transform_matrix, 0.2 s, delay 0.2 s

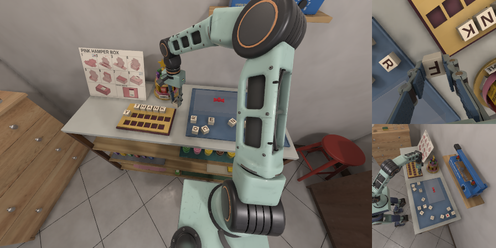R 502 263 940, 0 -1 -100, 35 94 -1, 33. Base. Camera -7 144 1431, 59 7 -81, 12 -99 0
matrix: -0.936 0.351 0.004 0.502 0.351 0.936 -0.007 0.263 -0.006 -0.006 -1.000 0.940; gripper: 0.033
base: 0.000 0.000 0.000

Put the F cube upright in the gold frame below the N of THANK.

matrix: -0.993 0.115 0.003 0.459 0.115 0.993 -0.002 0.365 -0.003 -0.002 -1.000 0.933; gripper: 0.027
